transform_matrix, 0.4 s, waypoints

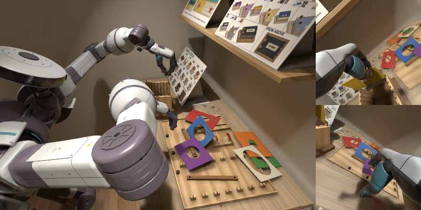R 592 23 149, 0 0 -100, 100 1 0, 102, tips 21 -3 153, 30 119 155, 6 119 155. L 699 316 281, 13 2 -99, -98 15 -12, 0, tips 22 -48 153, 30 -66 155, 6 -67 154. Base. Camera 501 -715 746, 11 83 -54, 99 -16 -5
right matrix: -0.005 1.000 -0.002 0.592 1.000 0.005 0.004 0.023 0.004 -0.002 -1.000 0.149; gripper: 0.102; thumb: 0.021 -0.003 0.153; index: 0.030 0.119 0.155; middle: 0.006 0.119 0.155
left matrix: -0.150 -0.980 0.128 0.699 -0.988 0.154 0.020 0.316 -0.039 -0.123 -0.992 0.281; gripper: 0.000; thumb: 0.022 -0.048 0.153; index: 0.030 -0.066 0.155; middle: 0.006 -0.067 0.154
base: 0.000 0.000 0.000

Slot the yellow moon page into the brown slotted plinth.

right matrix: -0.008 1.000 -0.003 0.592 1.000 0.008 0.009 0.023 0.010 -0.002 -1.000 0.149; gripper: 0.100; thumb: 0.021 -0.005 0.154; index: 0.028 0.122 0.155; middle: 0.006 0.105 0.154
left matrix: -0.155 -0.979 0.129 0.699 -0.987 0.159 0.020 0.316 -0.041 -0.124 -0.991 0.281; thumb: 0.023 -0.061 0.149; index: 0.030 -0.057 0.151; middle: 0.006 -0.064 0.152
